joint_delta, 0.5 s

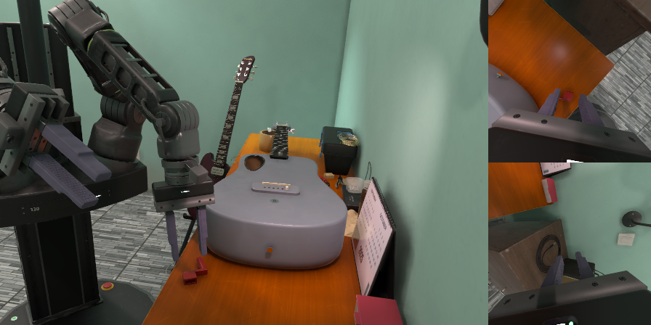R joints -1 16 12 107 -146 0 -163, 683 -62 1071, 81 39 -43, 28 39 88, 30. L joints -61 56 -71 104 -137 -48 -41, 548 142 834, 17 1 -99, -28 -96 -6, 44. Torso joints 477. Camera 1132 -165 1265, -75 56 -34, 58 81 4

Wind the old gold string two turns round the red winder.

R501499501500500499500500 L572553531409482399536500
